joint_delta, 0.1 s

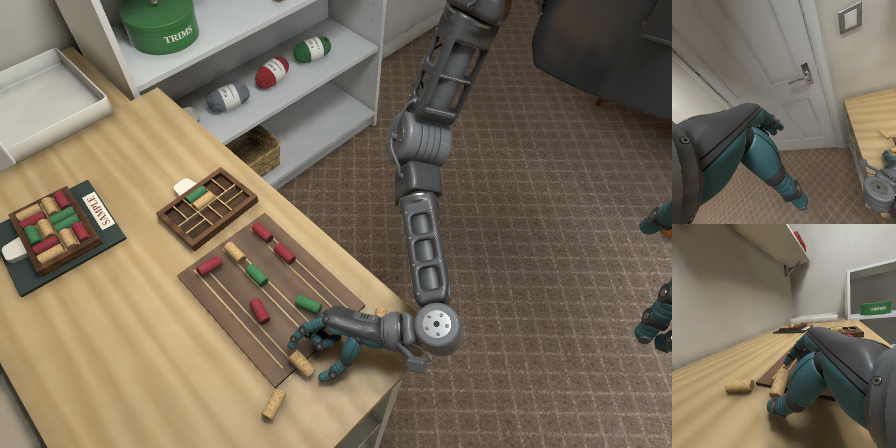R joints 22 9 -41 71 128 95 -35, 599 -261 35, 69 -38 -62, -17 -91 37, 40, tips 15 9 125, 15 84 126, 6 43 74, -10 40 66. L joints 99 33 -71 114 67 -102 88, 493 54 454, 5 -11 -99, -98 -19 -3, 96, tips 15 12 123, 21 -106 124, 4 -106 125, -13 -107 122. Torso joints 506. Base. Camera 808 -76 817, -49 -30 -82, -52 85 -1

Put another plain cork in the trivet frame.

R507495502478501488509496t500503500i500496500m500500500r500500500 B500500500
